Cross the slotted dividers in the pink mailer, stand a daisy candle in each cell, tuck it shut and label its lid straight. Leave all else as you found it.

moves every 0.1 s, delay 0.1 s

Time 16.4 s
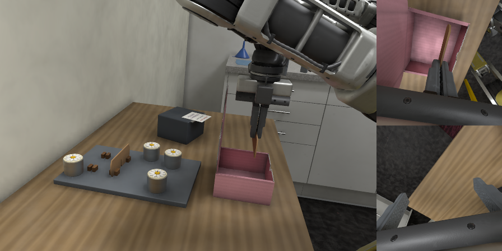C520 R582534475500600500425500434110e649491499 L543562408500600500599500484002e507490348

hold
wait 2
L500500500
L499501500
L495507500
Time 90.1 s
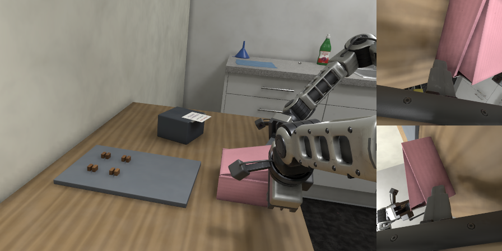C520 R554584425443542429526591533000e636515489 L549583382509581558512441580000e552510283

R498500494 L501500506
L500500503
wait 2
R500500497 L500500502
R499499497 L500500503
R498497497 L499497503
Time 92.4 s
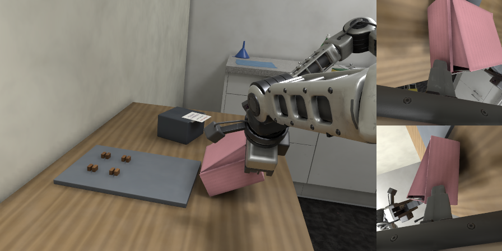C520 R542570425443543430526591533000e628503483 L537569386509581557512442581000e550507286

R498498497
hold
hold
hold
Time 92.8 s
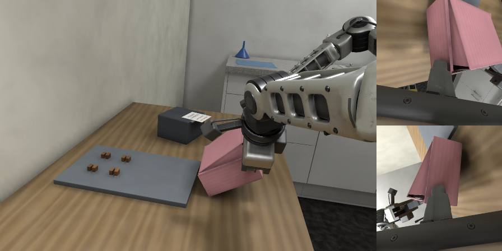C520 R541569426443543430527591533000e627503483 L536568386509581557512442581000e550507287

hold
hold
R499498497499499496500 L499498503500500496500
R498497497498499492500 L498497503499500492500
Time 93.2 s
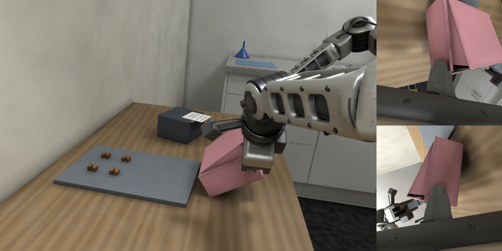C520 R541569426443543430527591533000e627503483 L536568386509581557512442580000e550507287

R496497498497500490500 L497497503499500489500
R496498498497500488500 L497497503498500488500
R496497497497499489500 L497497503498500489500
R496497497497499490500 L498498503499500490500
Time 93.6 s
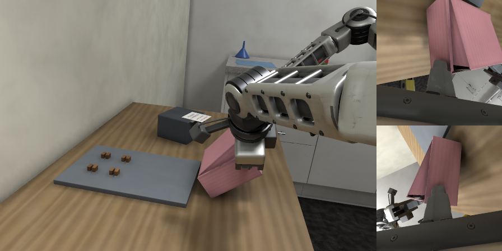C520 R540568426450549429540586531000e622496477 L535567386521580556503442582000e549508289

hold
L501500503500500498500
L501500502
hold
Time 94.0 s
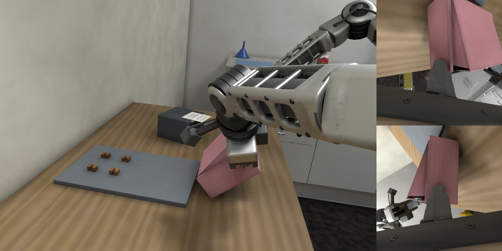C520 R539568426454552428547583530000e619493474 L534566386528579555498443582000e548510291

hold
R502500496 L503501501e500495501
R504501495500499501500 L506503501501500501500e501495498
R507503495500500503500 L509504501501500502500e501499497
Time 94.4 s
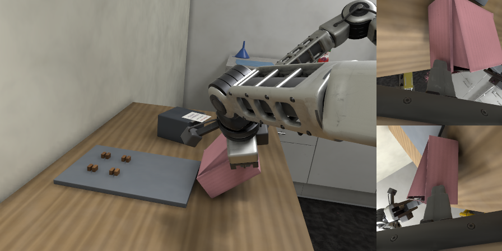C520 R539568426454552428547583530000e619493474 L534567386528579555498443582000e548509291

R509504494500500503500 L510505500501500503500
R510505494500499503500 L511506500501500503500
R510506494500499504500 L512507500501500503500
R511508494500499505500e512515512 L513508500501501504500
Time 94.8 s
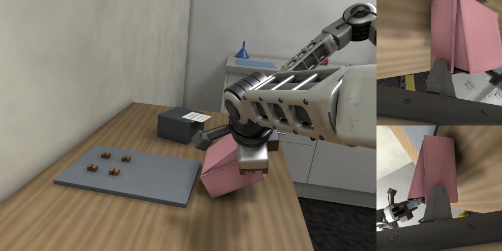C520 R543570425452551428543585531000e622495477 L538569385524580556501443582000e549508289

R512509494500499505500e514516513 L514509500502501504500
R512510494500499504500 L514510500502500504500
R510510494500499505500 L513511500502500504500
R510511494500499505500 L512513500501500504500
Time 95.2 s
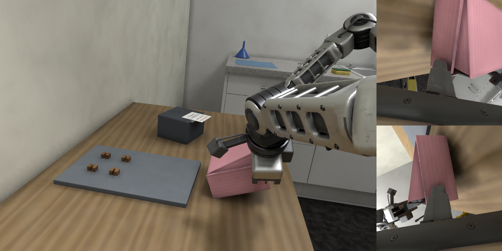C520 R548575425449548429537587532000e627501483 L543573385518580556505442581000e550508287

R509512494500500505500 L511513500501500504500
R508512494500500504500 L509512501502500504500
R507511495500499504500 L508512501502500504500
R506510495500499504500 L507511501501500503500
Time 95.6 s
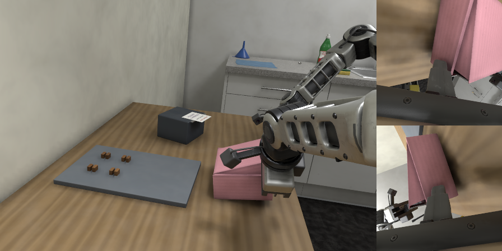C520 R552580424445545430531589533000e632508486 L547579384513581557509442581000e550509286

R505509496500499503500 L506509501501500503500
R503507496500499503500 L505507502
R502505497 L504505501501501501500
R502503501 L502503497
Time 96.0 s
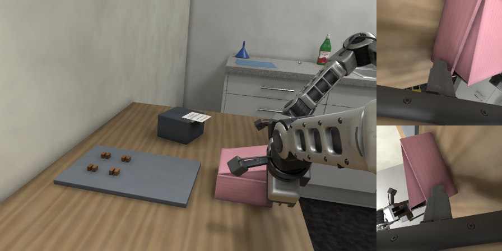C520 R554583424443542429526591533000e634514488 L549583384509581558511441580000e550509286

R503502506 L500501492
R503498513500500500500 L498492490499500500500
R503493517 L497482491497501501510
R503492517 L499476497491505502507e500480505
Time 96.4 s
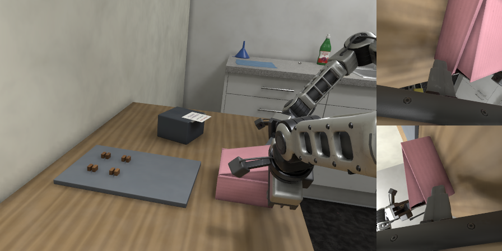C520 R555583427443542429526591533000e636514489 L549581381509582557512442581000e552509283

R502493515 L500473503486507503500
R501496510 L500473507484508503504
L500476509484508503505
L500482514484504504500
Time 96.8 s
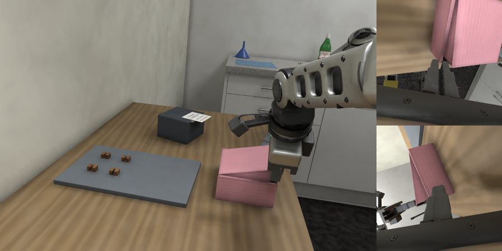C520 R555581433443542429526591533000e638510489 L548569382511592538523460589008e550500290

L501487519484499505504
L502494524484495505500
L503500528484493505500
L503503528485493505500
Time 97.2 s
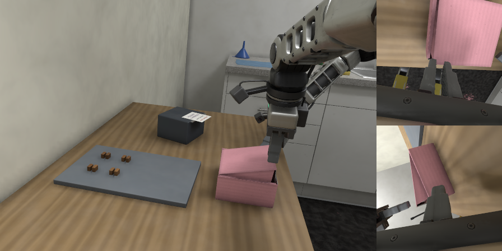C520 R555581433443542429526591533000e638510489 L548565391506599515522484596012e547490310

L503504527488494505500
L503505523494496503500
L503506519498499501503
L502504511
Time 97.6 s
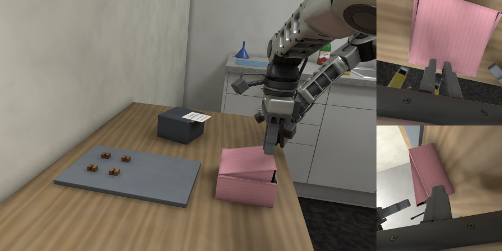C520 R555581433443542429526591533000e638510489 L549567402500600500515500599012e549488333

hold
L500500501
hold
hold
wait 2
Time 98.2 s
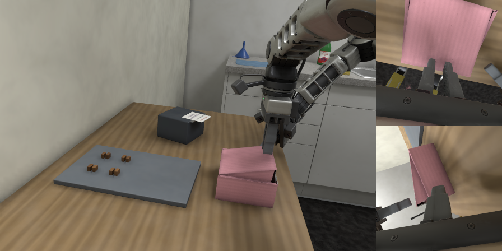C520 R555581433443542429526591533000e638510489 L550567404500600500515500599015e549489336

L500502500
L500504500
L500505499
L501505499
L501505500
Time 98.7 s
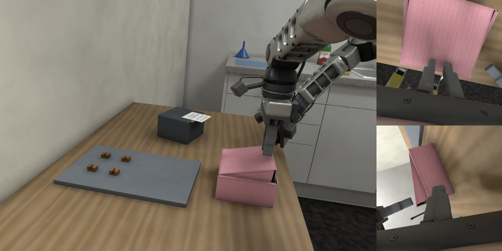C520 R555581433443542429526591533000e638510489 L550569404501600500515500599015e549489336

L500506500
L500506500
L500505500
L500505500
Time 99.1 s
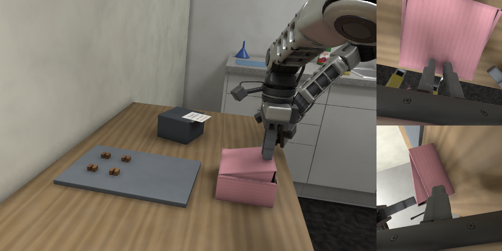C520 R555581433443542429526591533000e638510489 L550571404500600500515500599015e549490337

L500506500
L500506500
L501505500
L500505500
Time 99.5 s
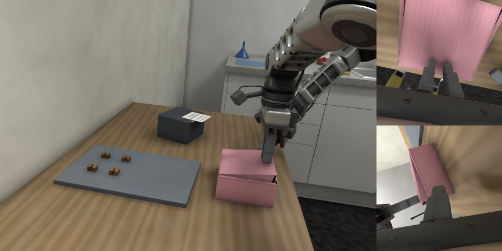C520 R555581433443542429526591533000e638510489 L550573404501600500515500599015e548491337

L500505500
L500505500
L500506500
L501506500
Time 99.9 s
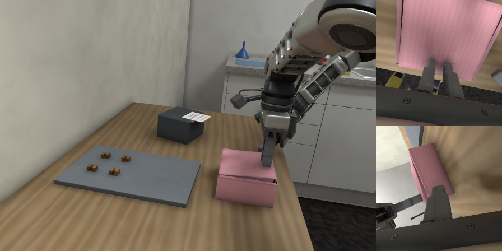C520 R555581433443542429526591533000e638510489 L550575404500600500515500599015e548492337

L501505500
L501505500e501498502
L500505500
L500503500
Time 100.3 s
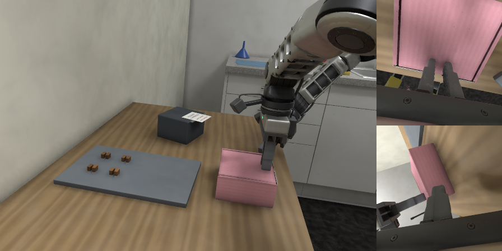C520 R555581433443542429526591533000e638510489 L550578404500600500515500599015e548493338

hold
hold
R497499507499503501510 L500493499
R492497515497506501508 L498485498
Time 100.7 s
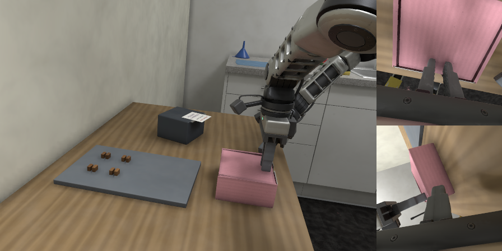C520 R555580433443542429526591533000e638510489 L550578404500600500515500599015e548493338

R488494524495510502500 L491480492
R485492530494513502506e512511504 L482480483
R483492535494514503500e512513504 L477482478
R481492536494515503505e509513503 L476485476500501500500
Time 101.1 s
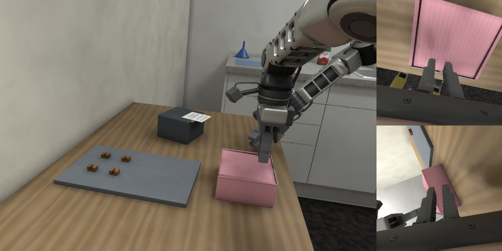C520 R549578444431535437528594521012e641513491 L545570398500600500515500599015e548490332

R481491537493516503500e507511502 L480489481
R482492537493516503505e507513501 L486493487
R482492538493515503500e507514501 L493496494
R483492537493515503504e502511500
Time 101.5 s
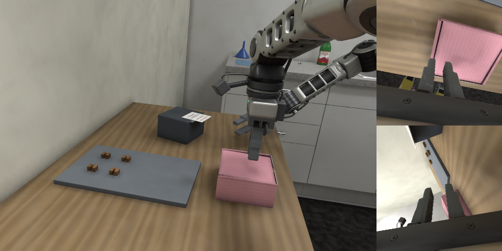C520 R540574460417526451528596505022e645518492 L538565391500600500516500599015e548488323

R484492535494515503500e502511500
R485493532495513503500
R489496525495510502500
R492495516497507501500
